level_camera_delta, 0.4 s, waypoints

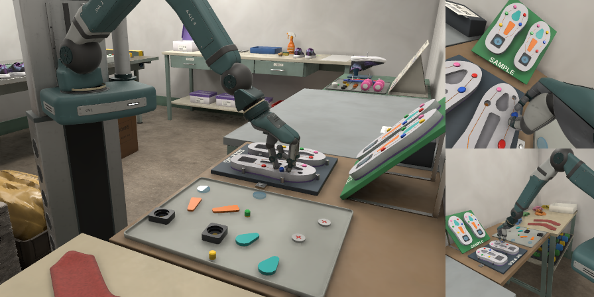R 149 341 829, 8 99 10, 80 0 -60, 8, tips 15 29 124, 16 60 125, 7 44 67. Camera 388, 0 34 94, 100 0 0

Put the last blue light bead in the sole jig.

R500494500500500500502t500499501i500501500m500500501
